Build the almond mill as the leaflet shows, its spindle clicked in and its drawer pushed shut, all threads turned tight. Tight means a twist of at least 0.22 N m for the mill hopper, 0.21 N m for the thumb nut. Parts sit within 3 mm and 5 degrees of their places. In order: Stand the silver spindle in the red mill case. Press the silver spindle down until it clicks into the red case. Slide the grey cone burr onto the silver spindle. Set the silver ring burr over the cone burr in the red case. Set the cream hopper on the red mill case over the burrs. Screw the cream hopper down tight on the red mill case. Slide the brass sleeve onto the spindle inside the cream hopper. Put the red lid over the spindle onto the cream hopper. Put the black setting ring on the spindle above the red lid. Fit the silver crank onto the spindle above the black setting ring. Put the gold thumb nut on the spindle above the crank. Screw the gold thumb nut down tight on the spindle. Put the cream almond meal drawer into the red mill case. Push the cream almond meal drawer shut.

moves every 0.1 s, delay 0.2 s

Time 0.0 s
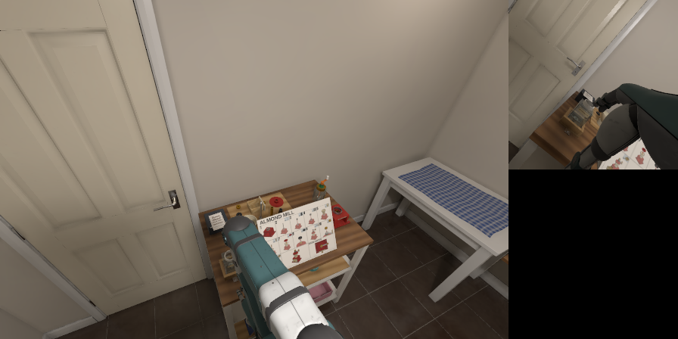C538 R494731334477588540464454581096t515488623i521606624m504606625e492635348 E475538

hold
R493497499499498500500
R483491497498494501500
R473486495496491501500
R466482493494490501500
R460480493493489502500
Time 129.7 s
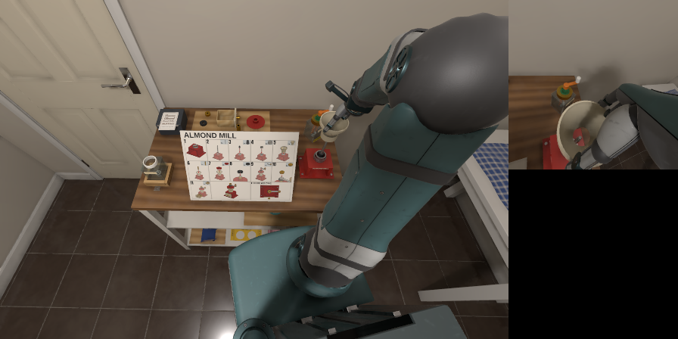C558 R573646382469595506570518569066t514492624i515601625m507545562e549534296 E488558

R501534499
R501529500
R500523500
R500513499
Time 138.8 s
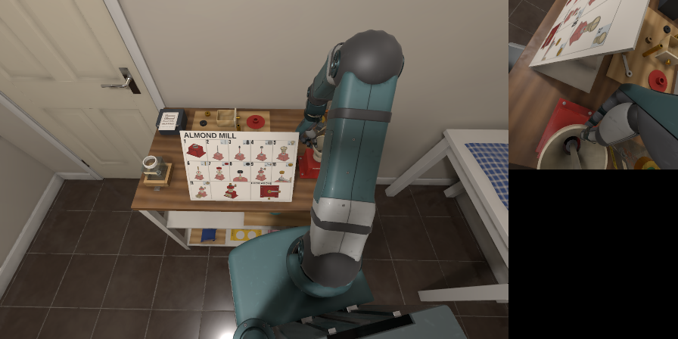C558 R562675385556580478426560530000t515538625i516553626m506544574e547553329 E488558

R507501515500530500500m500500497
R511500517500537500500t501515495i502486494m500500497
R514501516500539500500m500500497
R517501514500540500500m500500497
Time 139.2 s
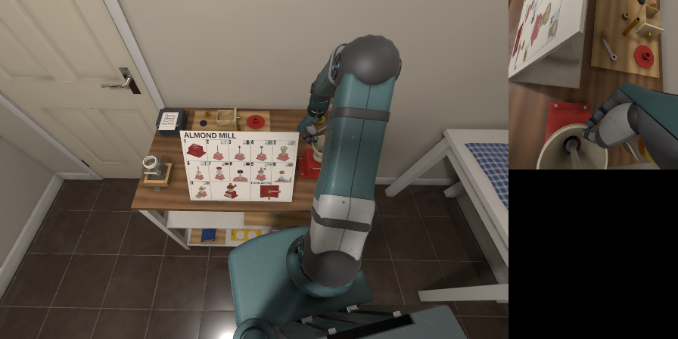C558 R564675389542580456445560557000t515540624i516553625m506544571e550558333 E488558

R519500511500541500500
R521501507500542500500m500500497
R522501503500542500500
R522501499500542500500
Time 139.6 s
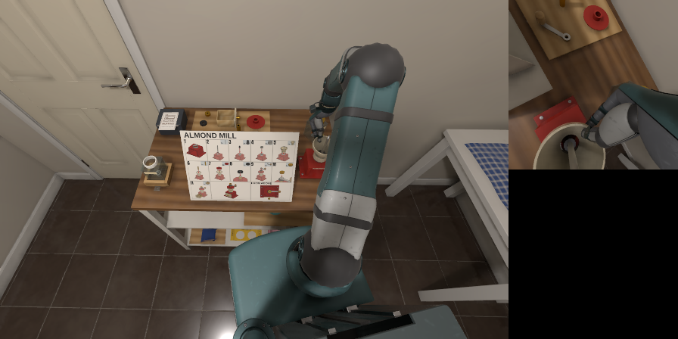C558 R571676393508580440489560579000t515540624i516553625m506544568e556562335 E488558

R523501495500543500500m500500497
R521500492500542500500
R519500488500542500500
R517500485500542500500m500501498
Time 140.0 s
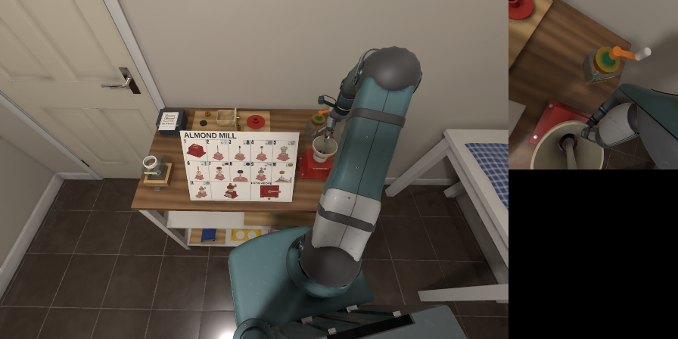C558 R578676393475580446534560573000t516540624i516553625m506544565e561562333 E488558

R514500483500541500500
R510501481499540501500
R507501480499539501500
R504500479500538500500
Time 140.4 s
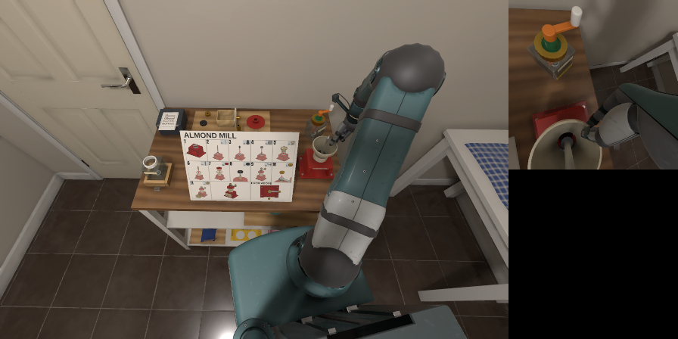C558 R584676386445580475573560534000t516540624i516553625m506545563e566556327 E488558

R500500479500538500500
R497501480499537501500
R495501482499535501500
R492500483499534500500
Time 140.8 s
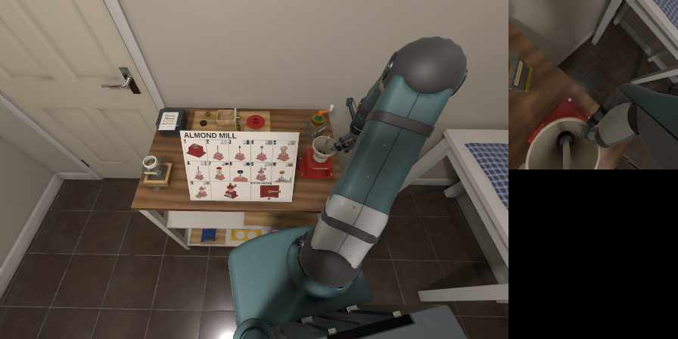C558 R584676379440580506580560494000t516540624i516553625m506545563e566552322 E488558

R489500484499534501500
R488500486500533500500
R486500488500532500500
R485500490499531500500
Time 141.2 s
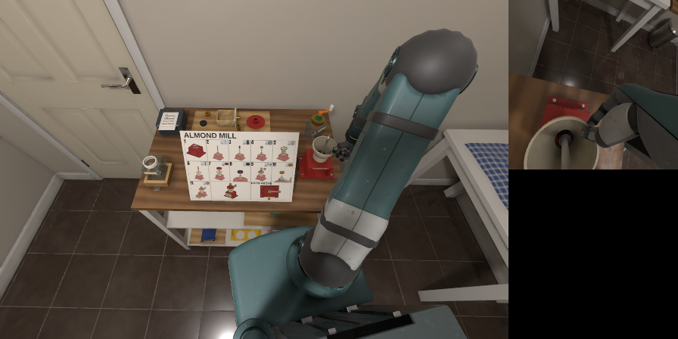C558 R580676373453580538563560451000t517540624i516553625m506545562e561546316 E488558

R485500493500530500500
R484500495500530500500
R483500496500529500500t499515495
R483500499500528500500
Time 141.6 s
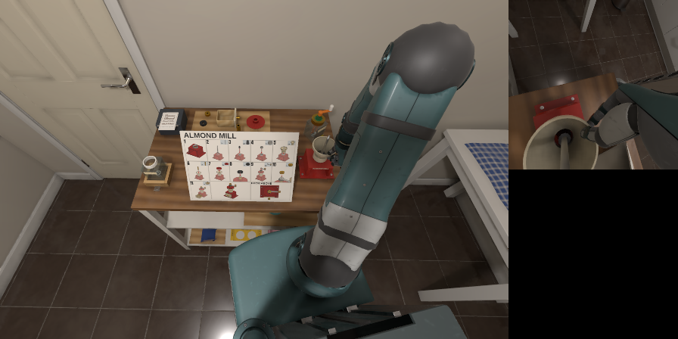C558 R574676371475580555533560427000t517540624i516553625m506545562e557544315 E488558

R483500501500528500500
R485500502500524500500
R489500503500518500500
R493500502500511500500
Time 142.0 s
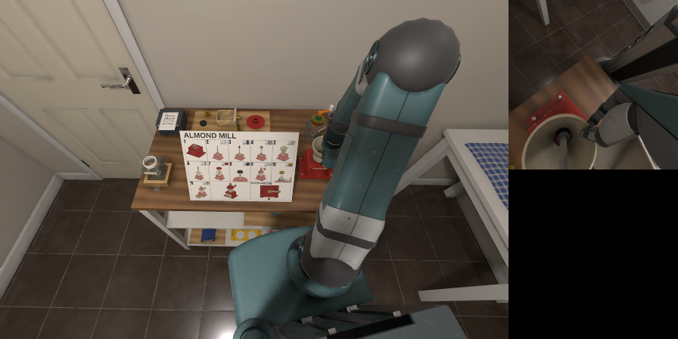C558 R569676371499580560501560420000t517539625i516553625m506545562e552543315 E488558

hold
Rt498515494i503485494
hold
hold
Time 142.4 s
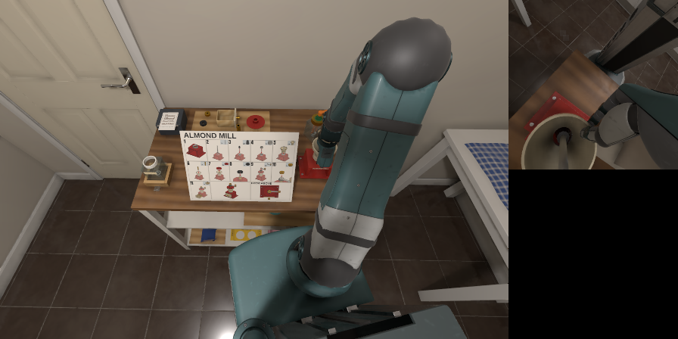C558 R568676372506580560492560420000t517540624i517553625m506545562e551544316 E488558

R500500500500500500500
hold
hold
hold
R500500500500500500500
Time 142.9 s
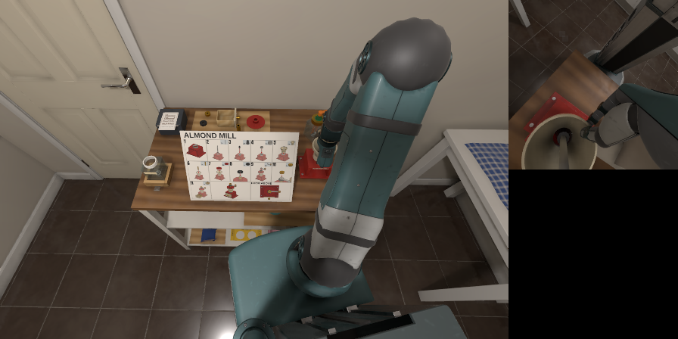C558 R568676372506580559492559420000t517540624i518553626m506545562e551544316 E488558

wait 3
Rt498510497i501489496
Rt499503499i500497499
Rt500499500i500501500
Rt500497500i500503500
Rt500495500i500506500m500500501
Rt499492499i499509499m500499505
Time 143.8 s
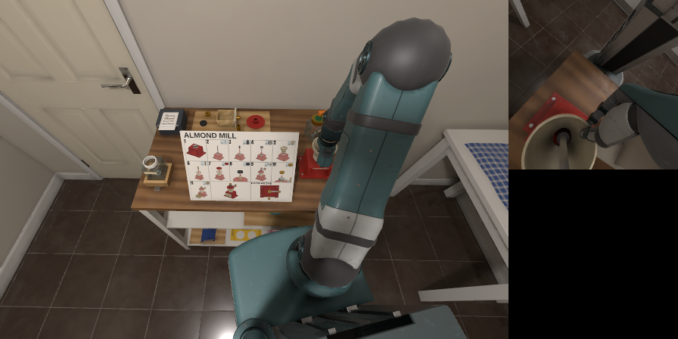C558 R568676372506581559492559420000t517538625i518555626m506545562e551544316 E488558

Rt498494500i497507500m500499506
Rt498497500i497503500m500500506
R501499500500498500500i499500500m500501504
R502499498501492500500i499499500m500501504
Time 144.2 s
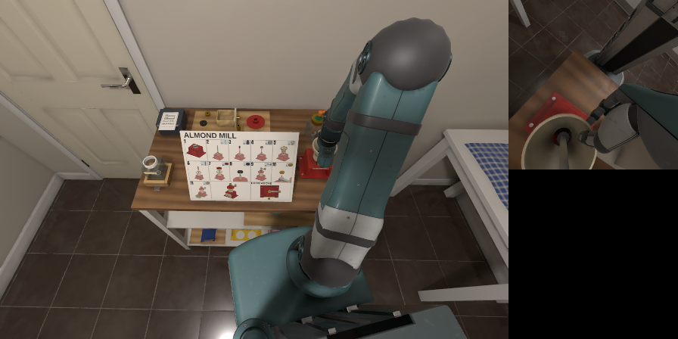C558 R568676372506580559492559420007t516531624i517563625m506544567e551544316 E488558

R506499497501485500500m500500502
R511500497501477500500m500500502
R515500498500471500500m500500502
R518500500500468500500
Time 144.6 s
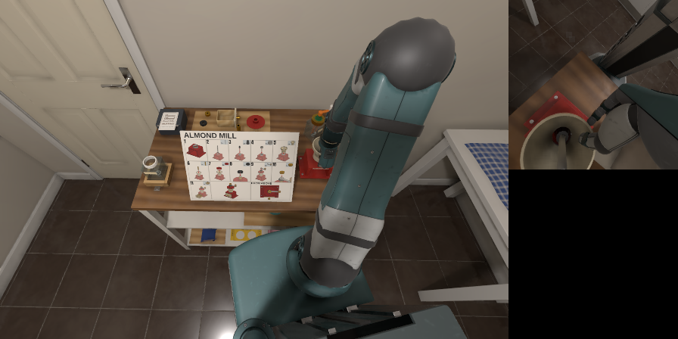C558 R569676371499580560502560420007t515531624i515563626m506545571e552543315 E488558

R519500502500467500500
R518500504500466500500m500499501
R517500507500465500500
R516500511500464500500m500499501
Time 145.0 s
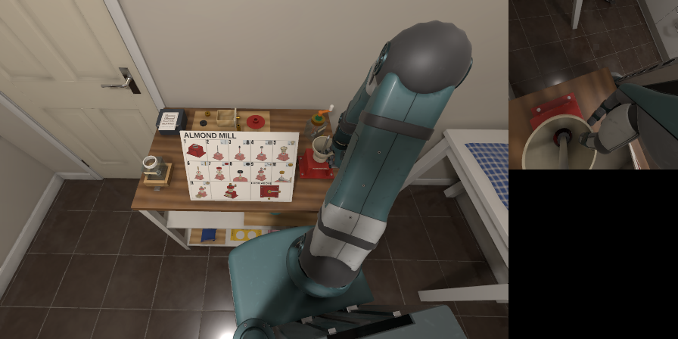C558 R576676371468580551542560432007t515531624i515562626m506545573e559545315 E488558

R515500514500463500500
R513500516501461500500
R510500518501460500500
R507500521500459500500
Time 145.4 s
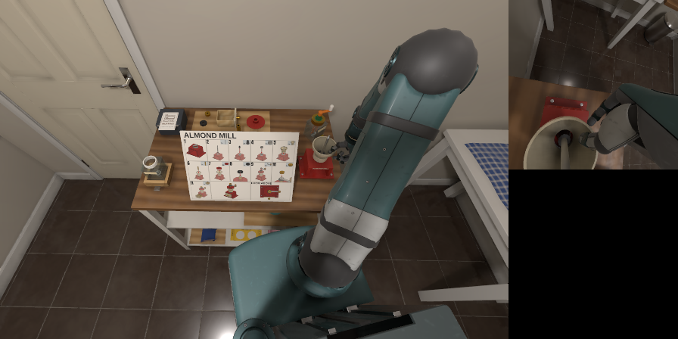C558 R582676375446580526572560465007t515531624i515562626m506544574e564549319 E488558

R503500522500458500500
R499500523501456500500
R495500523501455500500
R491500522500455500500
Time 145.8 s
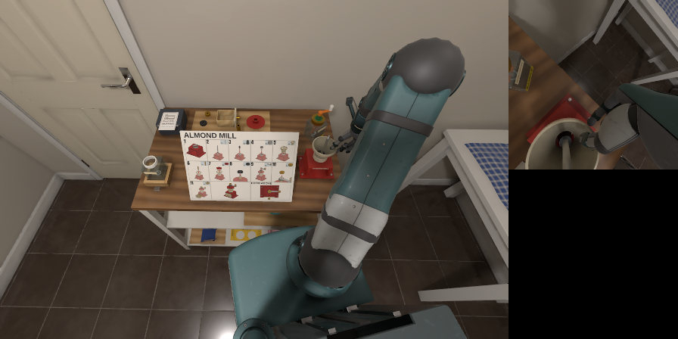C558 R584676382440580494579560507007t515531624i515562626m506544574e566553323 E488558

R486500520500454500500
R482500518501452500500
R479499514501452500500
R476499509500452500500
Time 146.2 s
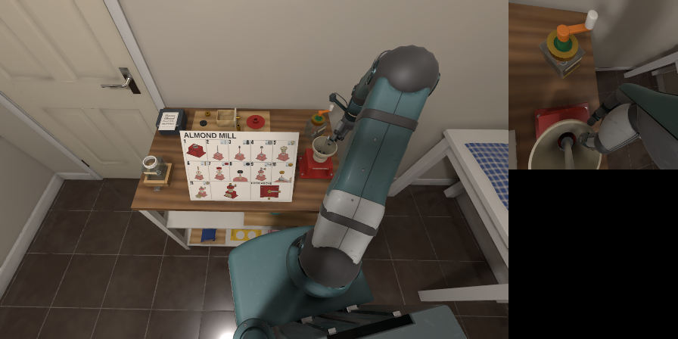C558 R580676391462580453551561561007t515531624i515562626m506544574e563561332 E488558

R475500504500451500500
R475500499500451500500
R476500494500452500500
R477500489500453500500
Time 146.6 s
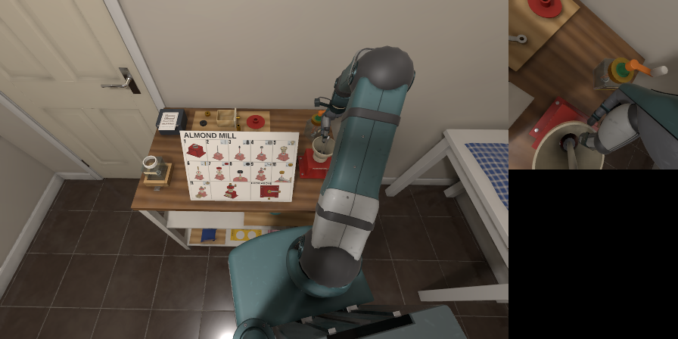C558 R572676393503580440496560580007t515531624i515562626m506544574e556562335 E488558

R480500486500453500500
R484500483500455500500
R488500482500459500500
R493499484500468500500
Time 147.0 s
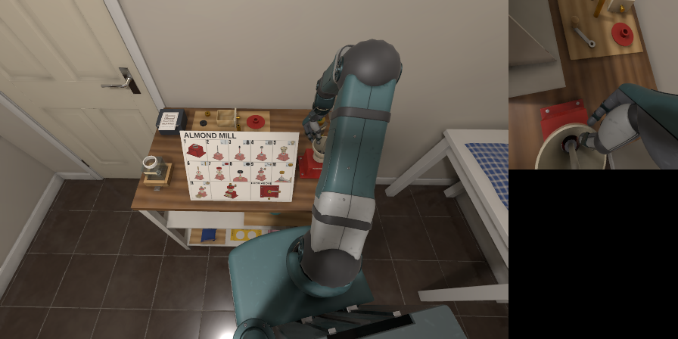C558 R565676390538580454449560562007t515531624i515562626m506544574e551558333 E488558

R496500489499478500500
R499500495499489500500
hold
R500500500500500500500
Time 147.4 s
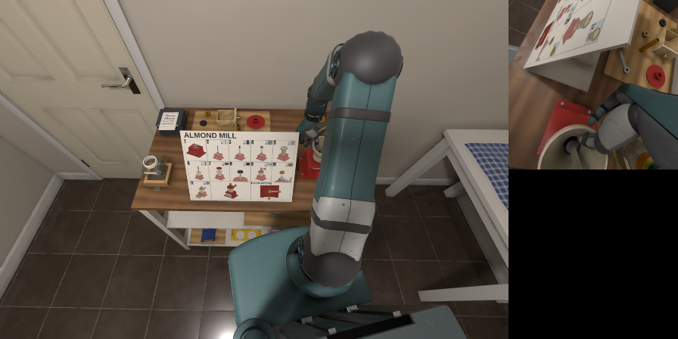C558 R561676384556580478425560529007t515531624i515562626m506544574e547553329 E488558

hold
Rt500505500i501494500
hold
Rt500505500i501494500
Rt500505500i501494500
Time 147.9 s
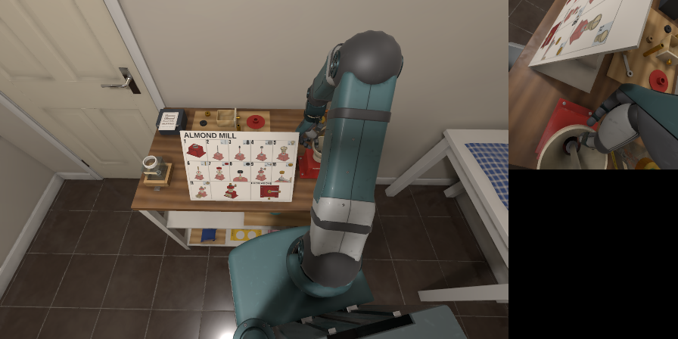C558 R561676384556580479425560528004t515533624i516560626m506544574e547553329 E488558

Rt500504500i501494500
Rt500505500
R501500501500502500500t500504498i500494497
R502500504500508500500t501511496i501489495m500500497
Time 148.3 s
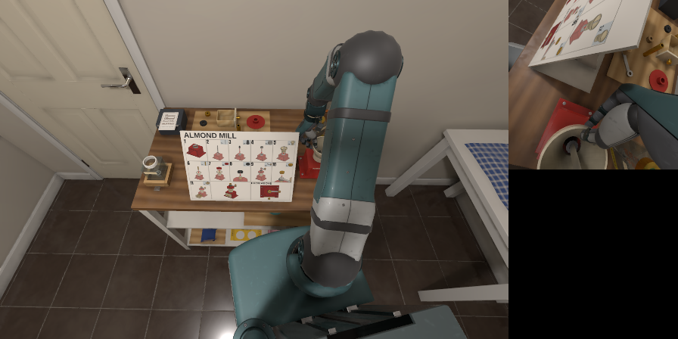C558 R561676384556580479425560528000t515537625i517554626m506544574e547553329 E488558

R503501508500516500500t502516493i503483492
R506501513500526500500t502516494m500500497
R510500516500535500500i503485493m500500497
R513500517500539500500m500500497
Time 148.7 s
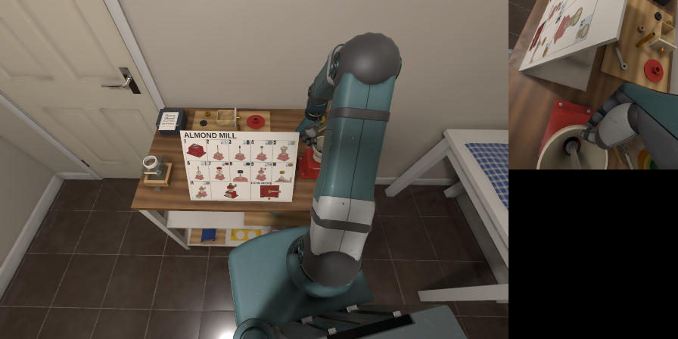C558 R562676386552580469431560541000t515539624i517552626m506544572e548555330 E488558

R516500515500540500500t501514495m500500497
R519500512500541500500
R521500508500542500500m500500497
R522500505500542500500
